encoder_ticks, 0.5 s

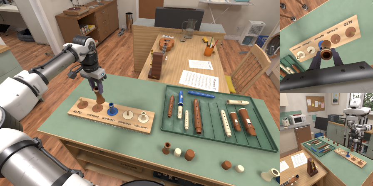R joints -71 100 86 90 -100 -94 5, 736 232 205, -1 -1 -100, 43 91 -1, 34. Torso joints 674. Base. Camera 252 4 650, 72 3 -69, 5 -100 0
1240,3183,3027,3075,906,977,2107,34,674,0,0,2048

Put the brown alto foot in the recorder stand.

1310,3172,3058,2776,939,970,2223,0,675,0,0,2048
